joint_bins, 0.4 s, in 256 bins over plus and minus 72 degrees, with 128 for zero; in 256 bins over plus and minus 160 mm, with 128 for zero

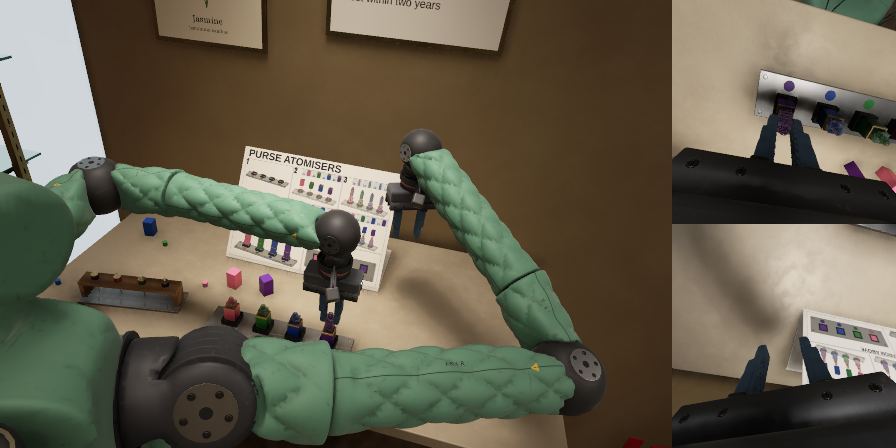R joints -24 82 45 115 92 -112 20, 529 -665 1032, 0 0 -100, 0 100 0, 40. L joints 95 -22 -88 96 -86 90 -87, 361 -464 944, 0 0 -100, 42 91 0, 18. Torso joints 564. Base. Camera -342 -317 1638, 82 -17 -54, -16 -99 6

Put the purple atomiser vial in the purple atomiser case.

128 128 128 128 128 128 128 93 126 128 125 128 126 126 128 20 128 128 128 128
